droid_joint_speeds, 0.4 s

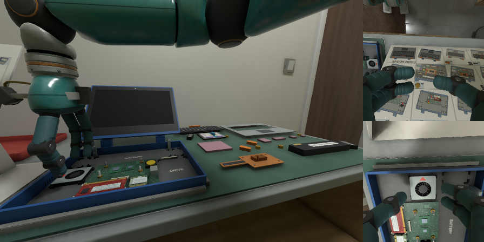R joints 119 19 -79 80 94 -86 85, 450 126 52, 1 0 -100, 100 2 1, 51, tips 0 -34 145, 12 34 147, -12 34 147. L joints 108 104 -52 119 118 -108 -42, 371 342 248, 0 1 -100, 1 100 1, 24, tips 0 22 129, 12 -20 131, -12 -20 130. Torso joints 400. Base. Camera 188 -24 163, 95 -25 -18, -25 -97 0

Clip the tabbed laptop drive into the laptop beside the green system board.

[0.05, 0.01, 0.05, -0.01, 0.04, -0.06, -0.01, 0.60, 0.000, 0.000, 0.000, 0.000, 0.000, 0.000, 0.000, 0.000, 0.000, 0.00, 0.00, 0.00, 0.00, 0.00, 0.00, 0.00, 0.81, 0.000, 0.000, 0.000, 0.000, 0.000, 0.000, 0.000, 0.000, 0.000, 0.000, 0.000, 0.000, 0.000]
